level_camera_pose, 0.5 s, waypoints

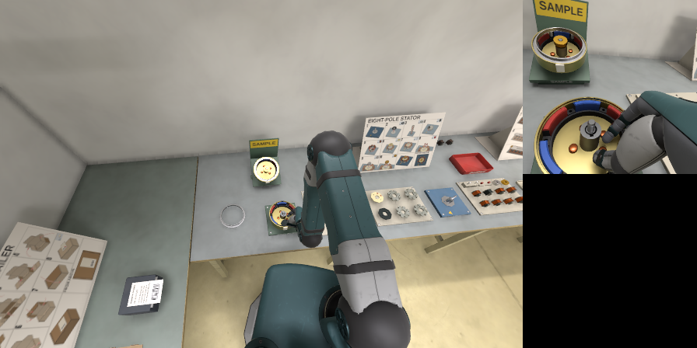R 121 905 389, -45 87 19, 47 5 88, 5, tips 15 32 124, 15 61 125, 6 44 68. Base. Head 14 55. Camera 1758, 0 82 57, 100 0 0
R530726347455587519547505588005t500500500i500500500m500500500 B500500500 E500500

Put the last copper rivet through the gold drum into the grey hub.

R533717348458589519547503588009t500498501i499503500m500500502
